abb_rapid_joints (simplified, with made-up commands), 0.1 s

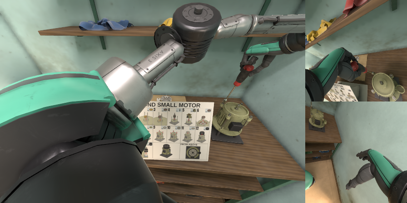R joints 113 105 -59 127 -72 100 -161, 260 -377 481, 0 0 -100, 99 14 0, 96, tips 15 -12 123, 21 106 124, 4 106 125, -13 107 122, -28 104 102. L joints 113 14 -111 54 71 -106 111, 621 221 394, 13 15 -98, -17 -97 -17, 14, tips 13 -27 124, 16 -66 125, 7 -45 63, -10 -43 56, -22 -42 51. Torso joints 415. Base. Head 57 39. Camera 51 71 585, 42 65 -63, 84 -55 -1
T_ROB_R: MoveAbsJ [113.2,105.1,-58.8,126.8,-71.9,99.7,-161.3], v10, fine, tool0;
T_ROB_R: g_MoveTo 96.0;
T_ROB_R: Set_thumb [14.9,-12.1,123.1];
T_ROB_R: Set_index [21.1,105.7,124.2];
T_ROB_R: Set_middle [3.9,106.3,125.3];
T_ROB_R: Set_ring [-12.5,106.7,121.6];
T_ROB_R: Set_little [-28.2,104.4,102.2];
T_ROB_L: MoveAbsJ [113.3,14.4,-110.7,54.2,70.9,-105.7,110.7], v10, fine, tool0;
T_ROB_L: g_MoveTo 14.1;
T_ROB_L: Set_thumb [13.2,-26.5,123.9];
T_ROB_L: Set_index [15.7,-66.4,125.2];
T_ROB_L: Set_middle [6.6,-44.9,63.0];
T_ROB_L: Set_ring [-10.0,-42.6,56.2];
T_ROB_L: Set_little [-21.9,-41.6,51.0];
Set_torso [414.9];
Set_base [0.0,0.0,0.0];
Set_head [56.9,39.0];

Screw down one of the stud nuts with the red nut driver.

T_ROB_R: MoveAbsJ [113.3,105.0,-58.7,126.9,-71.8,99.8,-161.1], v10, fine, tool0;
T_ROB_L: MoveAbsJ [116.3,25.7,-110.1,71.9,67.6,-94.1,95.3], v800, fine, tool0;
T_ROB_L: g_MoveTo 0.0;
T_ROB_L: Set_thumb [18.3,-63.2,108.1];
T_ROB_L: Set_index [21.8,-29.5,107.2];
T_ROB_L: Set_middle [6.5,-45.2,63.4];
T_ROB_L: Set_ring [-10.1,-42.7,56.0];
T_ROB_L: Set_little [-21.5,-41.7,50.9];
Set_base [0.0,-0.1,0.0];
Set_head [56.8,39.0];
